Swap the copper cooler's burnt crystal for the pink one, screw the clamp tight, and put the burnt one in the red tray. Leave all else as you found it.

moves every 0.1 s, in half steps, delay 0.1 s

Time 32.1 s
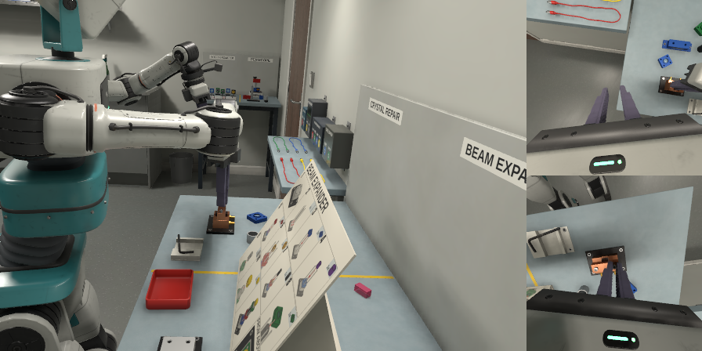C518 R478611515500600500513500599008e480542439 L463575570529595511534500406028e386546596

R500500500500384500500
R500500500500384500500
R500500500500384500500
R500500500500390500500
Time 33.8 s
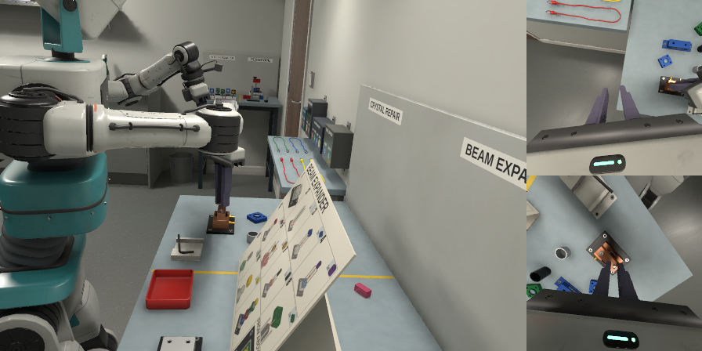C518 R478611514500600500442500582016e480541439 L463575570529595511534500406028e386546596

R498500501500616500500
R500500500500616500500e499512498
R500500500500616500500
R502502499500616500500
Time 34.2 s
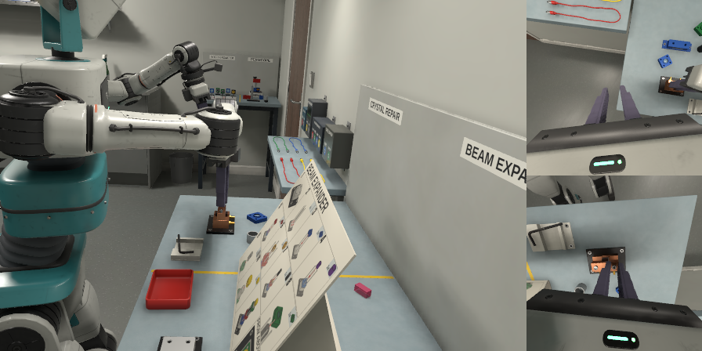C518 R478611515500600500527500596016e480543440 L463574570529595511534500406028e386546596

R500502500500614500500
R500500500502614499500
R500498500502616499500
R500500500500616500500
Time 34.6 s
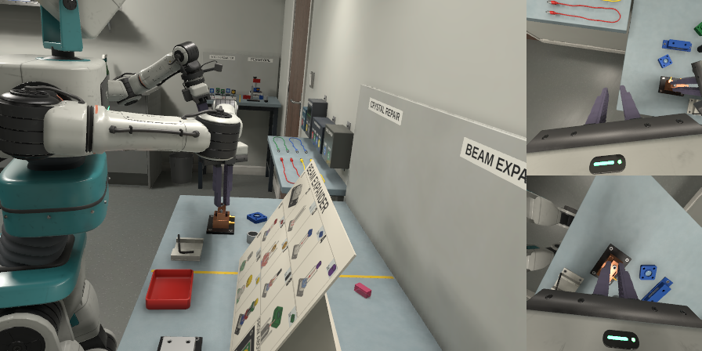C518 R478612514500600500591500541016e480544439 L463575570529595511534500406028e386546596

R500500500500616500500
R500500500500616500500
R500500500500616500500
R500500500500616500500
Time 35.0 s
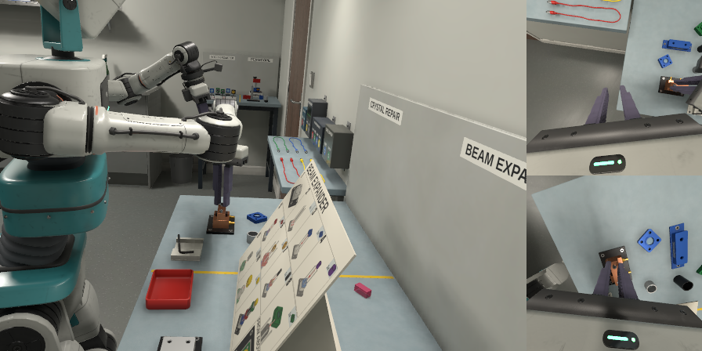C518 R478611514500600500589500454016e480545439 L463575570529595511534500406028e386546596

R500500500500616500500
R500500500500616500500
R500500500500616500500
R500500500500614500500e497516500
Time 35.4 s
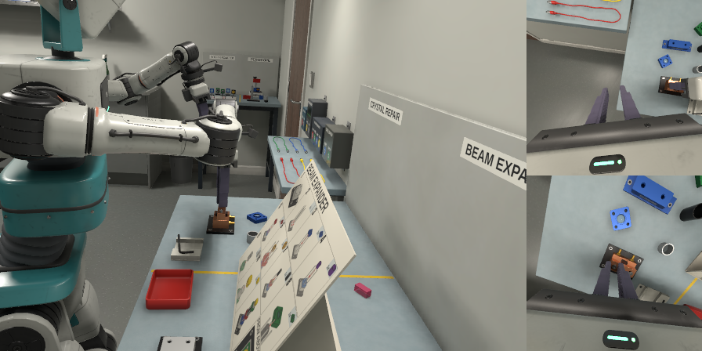C518 R478611515500600500521500402016e480547439 L463575570529595511534500406028e386546596

R500500500500614500500
R500500500500616500500
R500500500499616498500
R500500500500594500484
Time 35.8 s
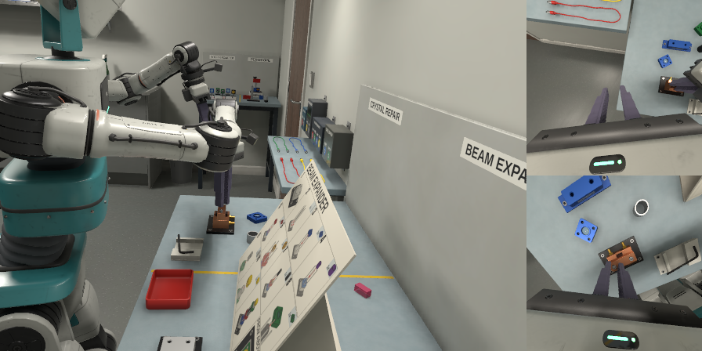C518 R478611514500600500437500422016e479549439 L463575570529595511534500406028e386546596

R500500500500548500500
hold
hold
hold
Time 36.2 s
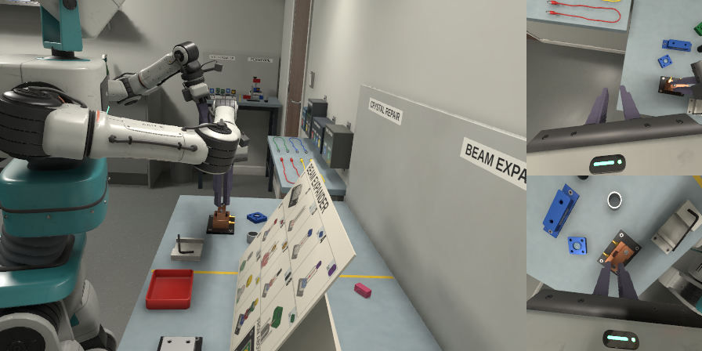C518 R478611514500600500416500446010e479550440 L463575570529595511534500406028e386546596

hold
R500500500500478500500
R500500500500432500500
R500500500500396500500
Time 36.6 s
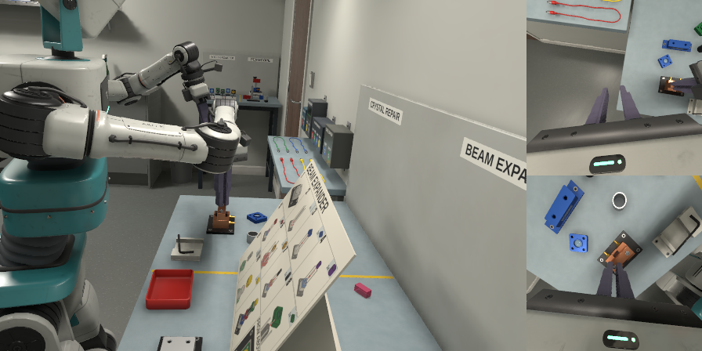C518 R478611515500600500424500434008e479550440 L463575570529595511534500406028e386546596

R500500500500386500500
R500500500500384500500
R500500500500384500500
R500500500500384500500
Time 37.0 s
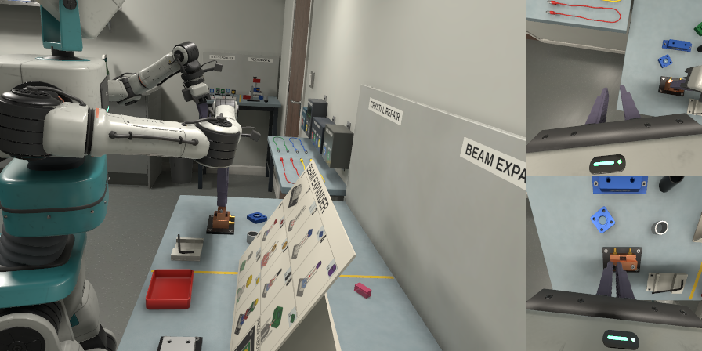C518 R478611515500600500502500400008e480548439 L463575570529595511534500406028e386546596

R500500500500384500500
R500500500500384500500
R500500500500384500500
R500500500500384500500
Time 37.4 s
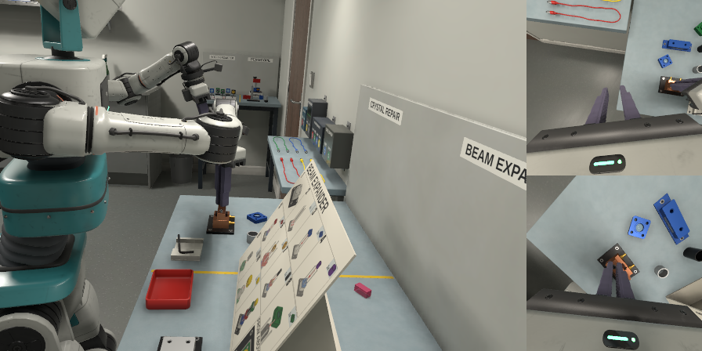C518 R478611515500600500579500438008e480545439 L463575570529595511534500406028e386546596

R500500500500386500500
R500500500500386500500
R500500500500384500500
R500500500500384500500
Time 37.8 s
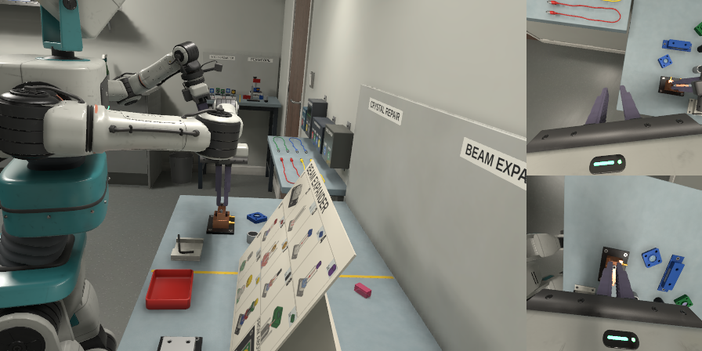C518 R478611515500600500598500521008e480544439 L463575570529595511534500406028e386546596

R500500500500384500500e500500500
R500500500500384500500
R500500500500384500500
R500500500500384500500
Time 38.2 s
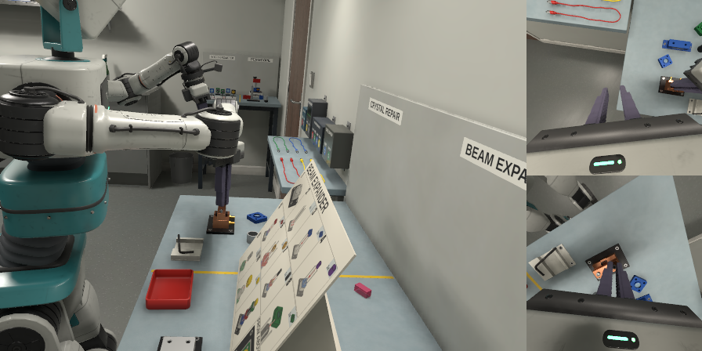C518 R478611515500600500545500589008e480543440 L463575570529595511534500406028e386546596

R500500500500384500500
R500500500500384500500
R500500500500384500500
R500500500500384500500
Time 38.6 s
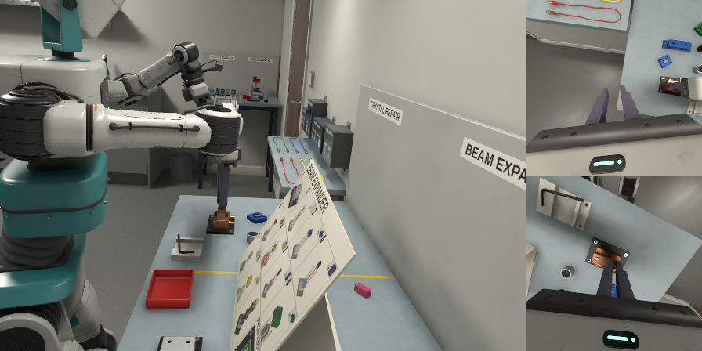C518 R478611515500600499459500591008e480542440 L463575570529595511534500406028e386546596

R500500500500384500500
R500500500500406500500
R500500500500454500500
R500500500500488500500
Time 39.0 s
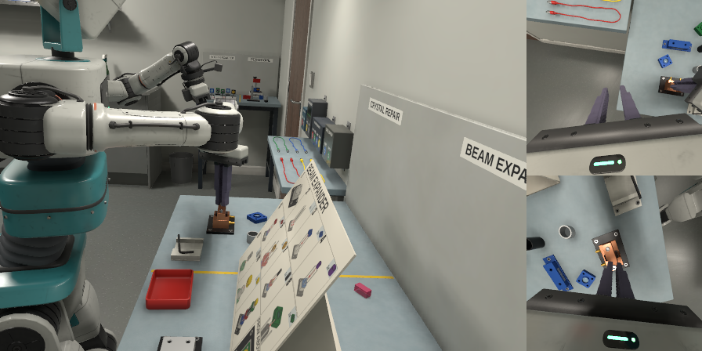C518 R478611515500600499408500539008e480541440 L463575570529595511534500406028e386546596

hold
hold
R500500500501500502510
R500500500501500502508
hold
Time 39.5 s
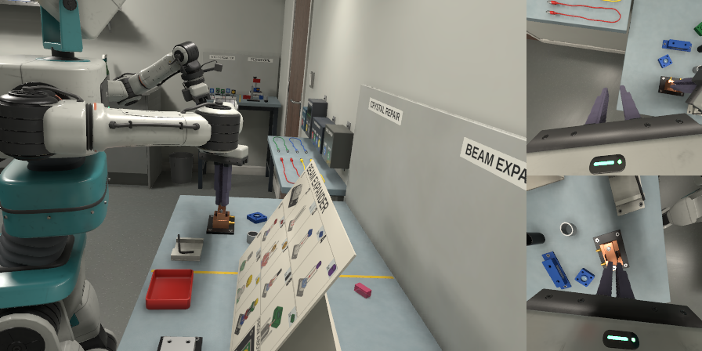C518 R478611515500600500407500537008e480541440 L463575570529595511534500406028e386546596

hold
R500500500500524500500
R500500500500570500500
R500500500500602500500
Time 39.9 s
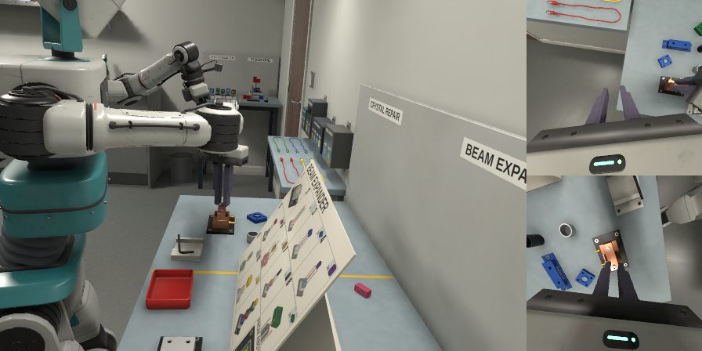C518 R478611515500600500410500544016e480541439 L463575570529595511534500406028e386546596

R500500500500614500500
R499500498500616500500e500508500
R499500498500616500500
R500500500500616500500
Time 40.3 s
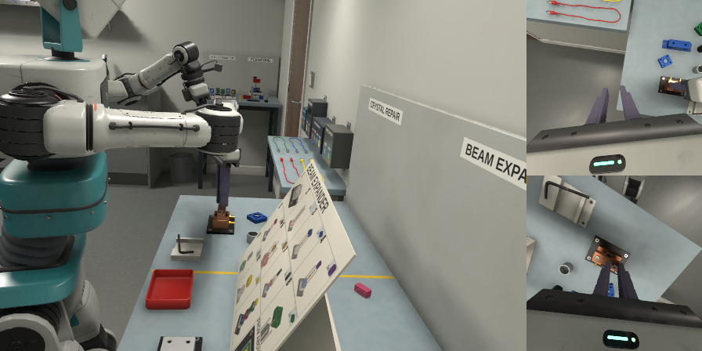C518 R478611514500600500472500596016e480542439 L463575570529595511534500406028e386546596

R501500502500616500500
R500500500500616500500
R500500500500616500500
R500500500500614500500
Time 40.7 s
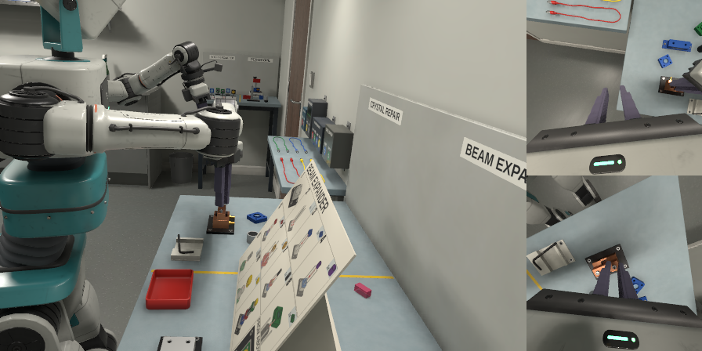C518 R478611514500600500557500582016e480543440 L463575570529595511534500406028e386546596

R500500500500614500500e499512498
R500500500500616500500
R500502500500616500500
R500500500502616499500
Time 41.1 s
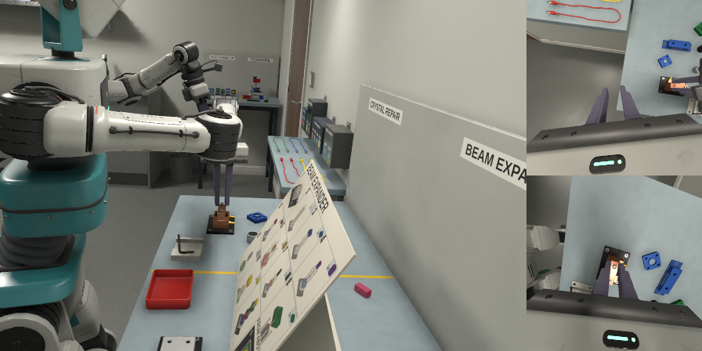C518 R478611514500600500600500508016e480545440 L463575570529595511534500406028e386546596

R500500500502616499500
R500500500500616500500
R500500500500616500500
R500500500500616500500
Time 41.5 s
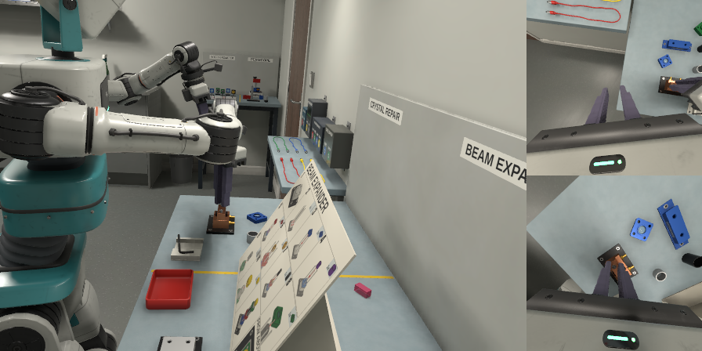C518 R478611514500600500569500428016e480546439 L463575570529595511534500406028e386546596

R500500500500616500500
R500500500500616500500
R500500500500614500500
R500500500500614500500e497514502
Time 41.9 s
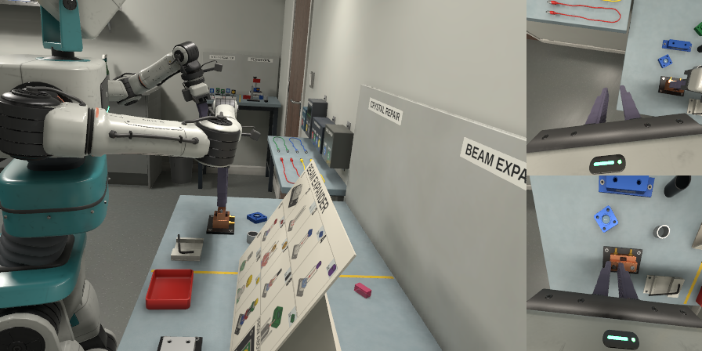C518 R478611514500600500487500401016e480547439 L463575570529595511534500406028e386546596

R500500500500616500500
R500500500500594500484
R500500500500548500500
hold
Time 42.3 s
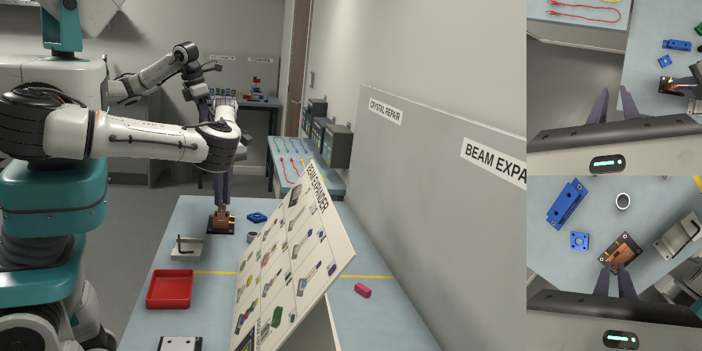C518 R478611514500600500419500441016e479550440 L463575570529595511534500406028e386546596

hold
hold
hold
R500500500500478500500
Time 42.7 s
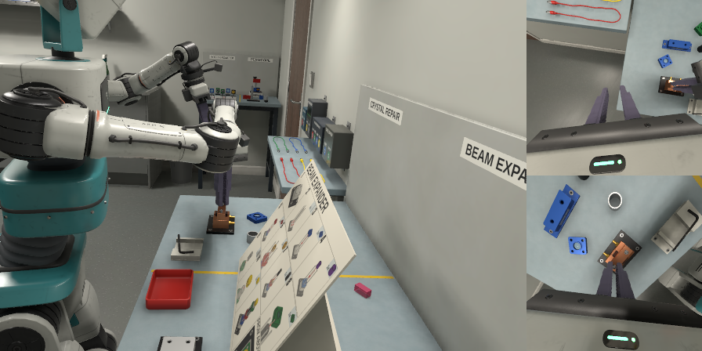C518 R478611515500600500416500446009e479550440 L463575570529595511534500406028e386546596

R500500500500432500500
R500500500500396500500
R500500500500386500500
R500500500500384500500
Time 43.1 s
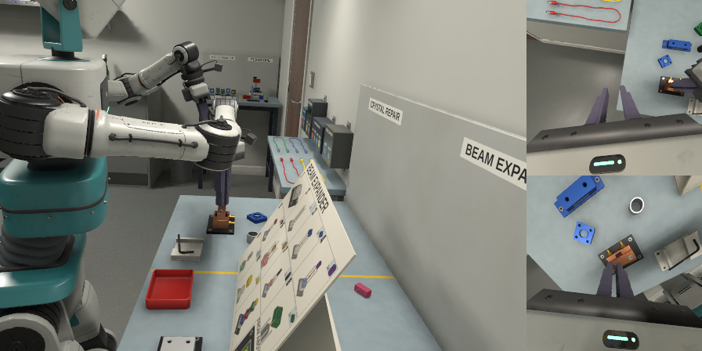C518 R478611515500600500449500414008e480549439 L463575570529595511534500406028e386546596

R500500500500384500500
R500500500500384500500
R500500500500384500500
R500500500500384500500
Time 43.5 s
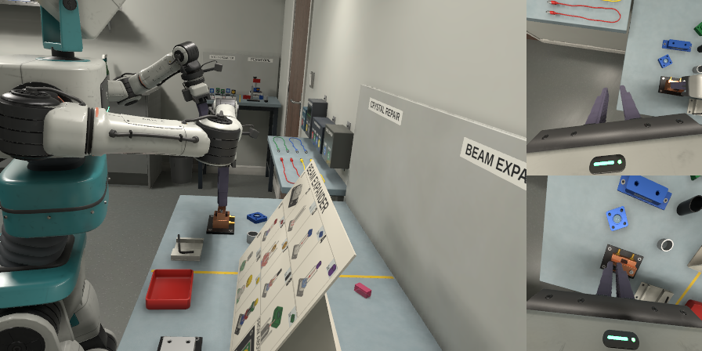C518 R478611515500600500534500406008e480546439 L463575570529595511534500406028e386546596

R500500500500384500500
R500500500500384500500
R500502500500384500500
R500502500500386500500
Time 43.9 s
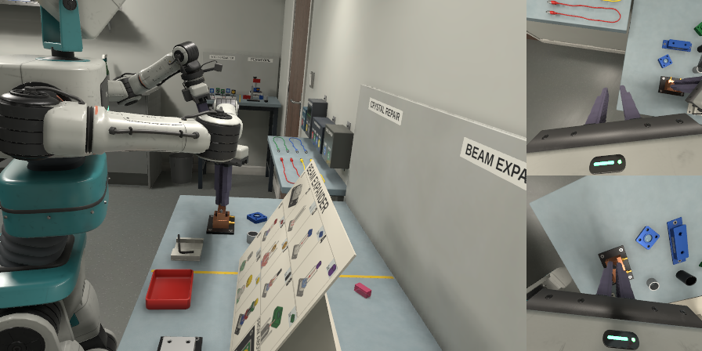C518 R478611515500600500595500467008e480544439 L463575570529595511534500406028e386546596

R500502500500386500500
R500502500500384500500
R500502500500384500500
R500502500500384500500
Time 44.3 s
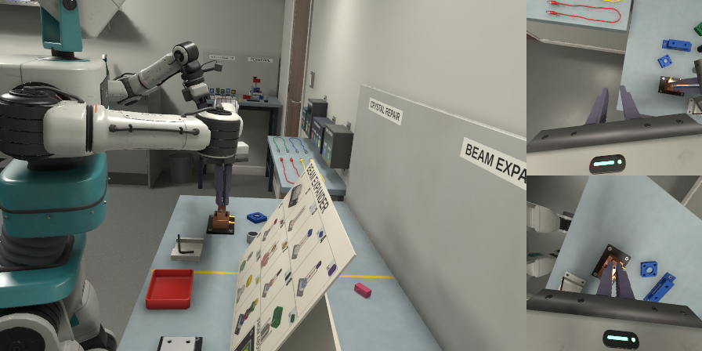C518 R478611515500600500585500552008e480543439 L463575570529595511534500406028e386546596

R500502500500384500500
R500502500500384500500
R500502500502384499500
R500502500502384499500
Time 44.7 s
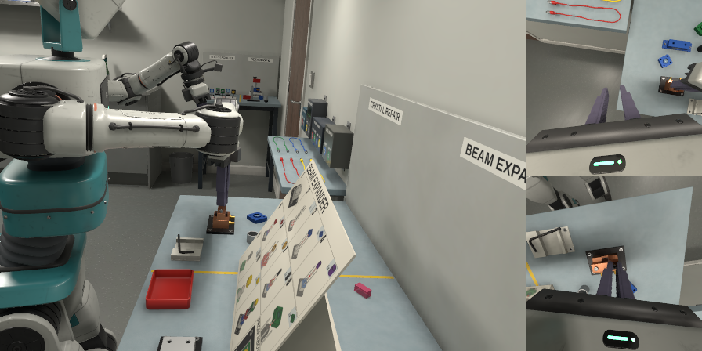C518 R478611515500600500513500599008e480542440 L463575570529595511534500406028e386546596

R500502500500384500500
R500502500499384498500
R500502500499384498500
R500502500500406500500
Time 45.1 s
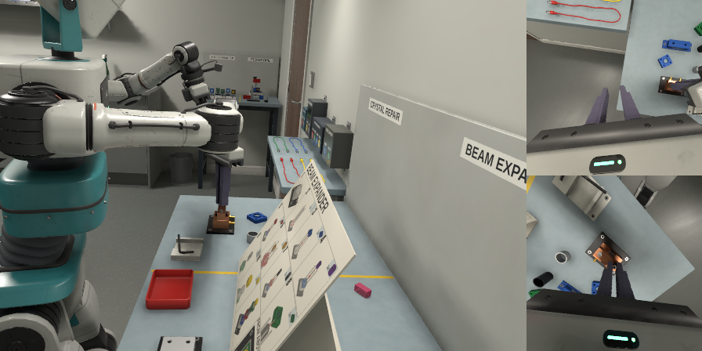C518 R478611515500600500431500573008e481541439 L463575570529595511534500406028e386546596

R500502500500454500500
R500502500500488500500
hold
hold
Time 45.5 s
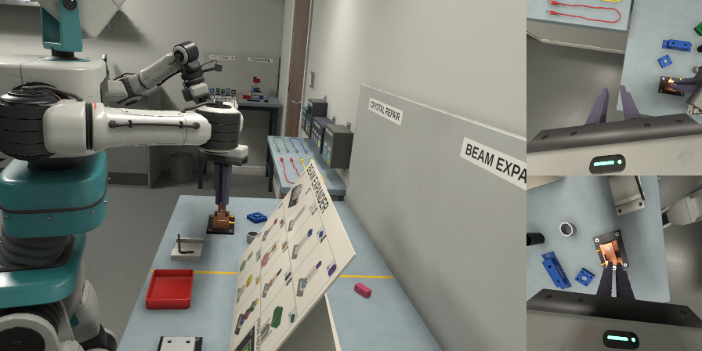C518 R478611515500600500407500537008e481540439 L463575570529595511534500406028e386546596

R500502500500502500510
R500502500500502500507
hold
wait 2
R500500500500500500500
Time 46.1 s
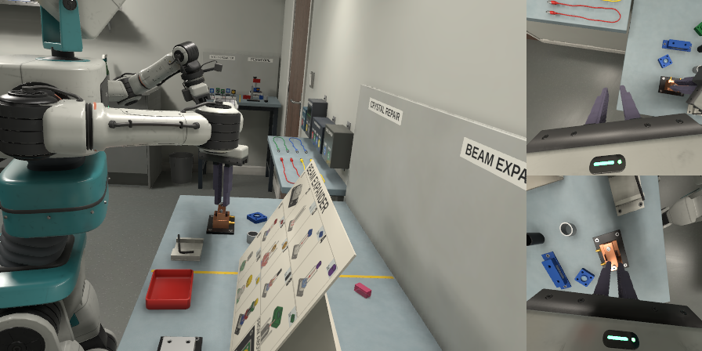C518 R478611514500600500407500537015e481540439 L463575570529595511534500406028e386546596

R500498500500522500500e500506500
R500494500500568500500
R500490500500604500500
R500488500500614500500
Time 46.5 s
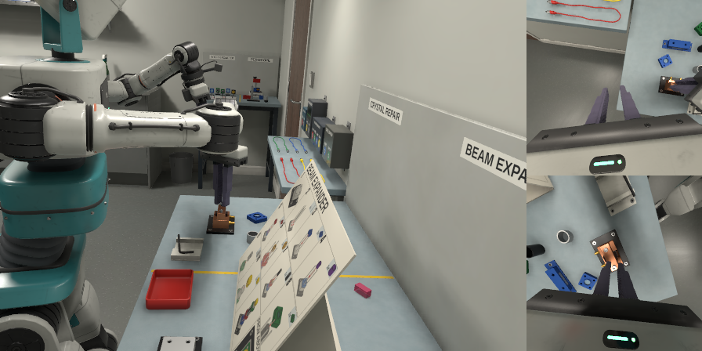C518 R478611514500600500419500558015e481541439 L463575570529595511534500406028e386546596

R500490500500616500500
R502492499500616500500
R501496494500616500500
R500498490500616500500
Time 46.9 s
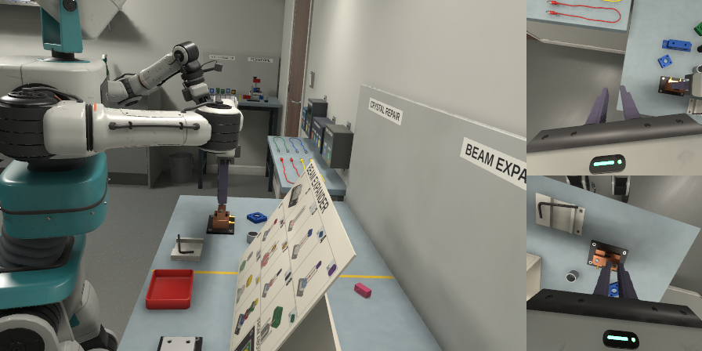C518 R478609514500600500494500600015e481540439 L463575570529595511534500406028e386546596

R499498486500616500500e505512486
R501500482501616502500e508510481
R500502477501616502500e511506474
R502500476500616500500e509510476
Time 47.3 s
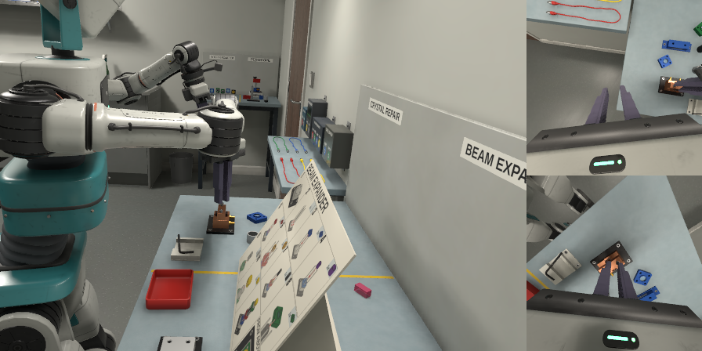C518 R478608511500600500574500568015e482542436 L463575570529595511534500406028e386545596

R502498476500616500500e509506478
R500500477500614500500e507508480
R500502480500616500500e505510484
R501502484500616500500e503508488
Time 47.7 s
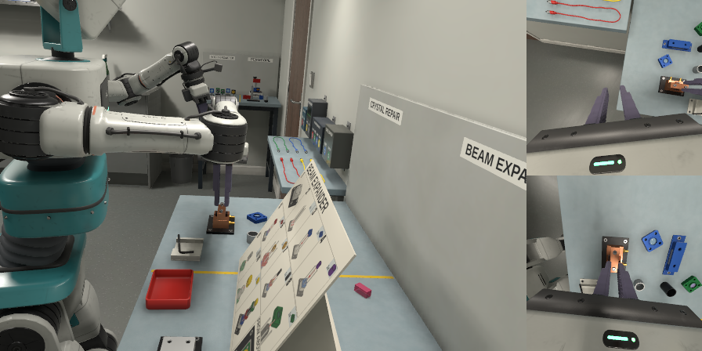C518 R478608506500600500599500486015e484543431 L463575570529595511534500406028e386546596

R500502490500616500500e503504490
R499504496500616500500e501508494
R500508497498616501500
R502510499500616500500
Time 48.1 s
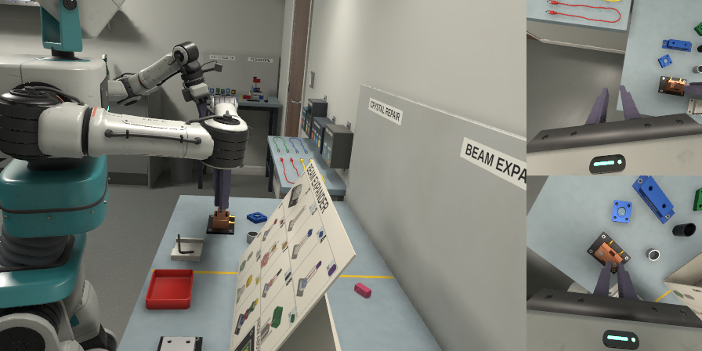C518 R478609504500600500552500414015e484545429 L463575570529595511534500406028e386546596

R500510500500616500500
R500510500500614500500
R500510500500614500500
R500508500500616500500
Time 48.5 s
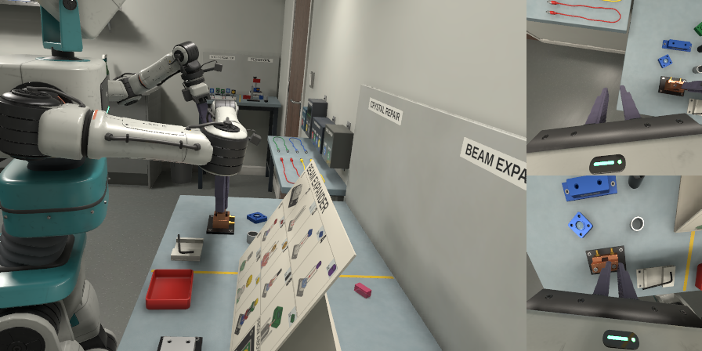C518 R478611503500600500466500406015e484548429 L463575570529595511534500406028e386546596

R500504500500594500484
R500502500500548500500
hold
hold
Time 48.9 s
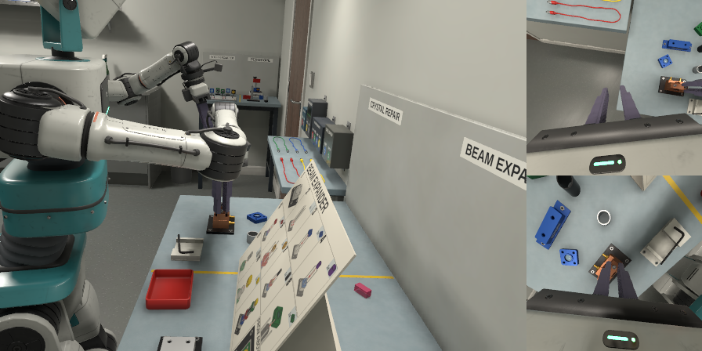C518 R478612503500600500416500446015e484550429 L463575570529595511534500406028e386546596

hold
hold
R500500500500478500500
R500500500500430500500
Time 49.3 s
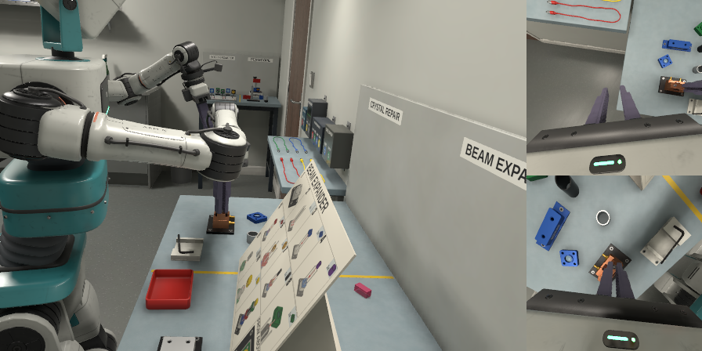C518 R478612503500600500417500444008e484550429 L463575570529595511534500406028e386546596

R500500500500396500500
R500500500500386500500
R500500500500384500500
R500500500500384500500
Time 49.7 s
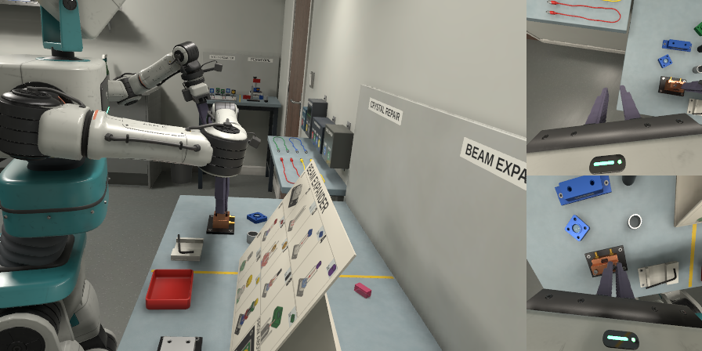C518 R478612504500600500480500402008e484548429 L463575570529595511534500406028e386546596

R500500500500384500500
R500498500500384500500
R500498500500384500500
R500498500500386500500
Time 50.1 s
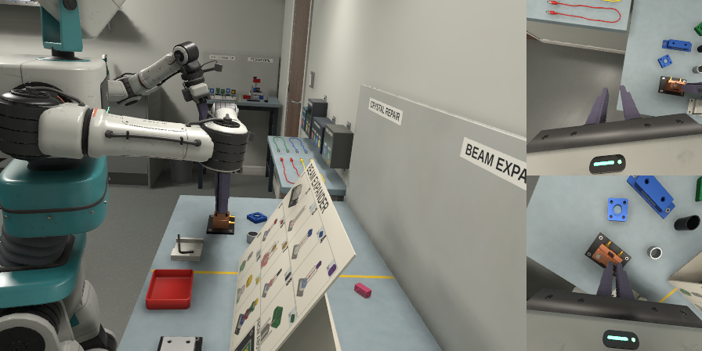C518 R478612504500600500563500423008e484546429 L463575570529595511534500406028e386546596

R500496500500386500500
R500496500500384500500
R500496500500384500500
R500496500500384500500
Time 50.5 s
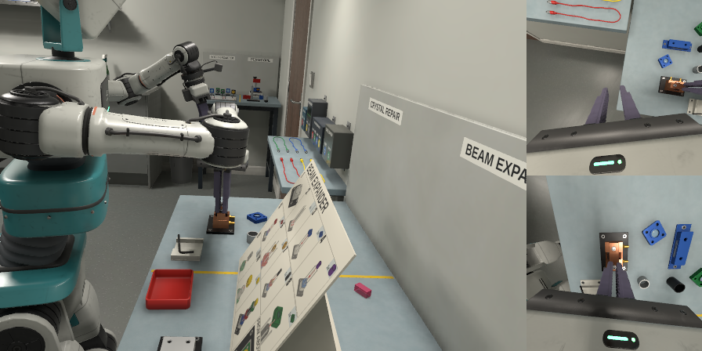C518 R478612504500600500600500500008e485544429 L463575570529595511534500406028e386546596

R500496500500384500500
R500496500500384500500
R500496500500384500500
R500496500500384500500
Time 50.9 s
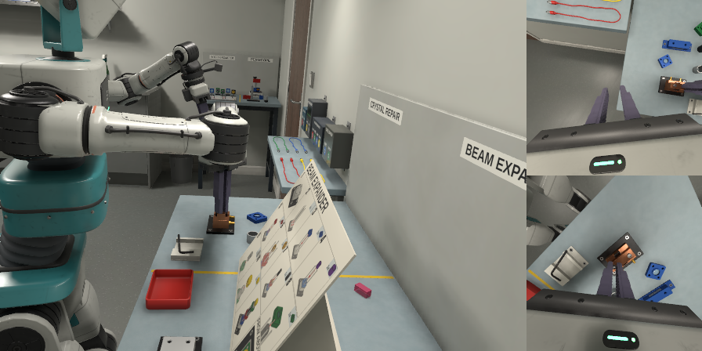C518 R478612504500600500563500577008e485543429 L463575570529595511534500406028e386546596

R500496500500384500500
R500496500500384500500
R500496500500384500500
R500496500502384499500
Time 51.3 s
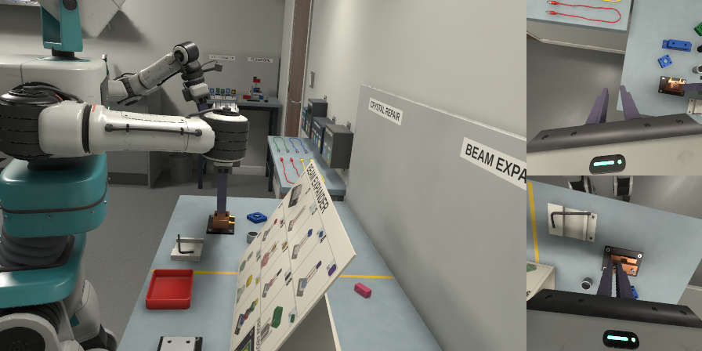C518 R478612503500600500480500598008e485542429 L463575570529595511534500406028e386546596

R500496500502386499500
R500496500500386500500
R500496500500406500500
R500496500500452500500
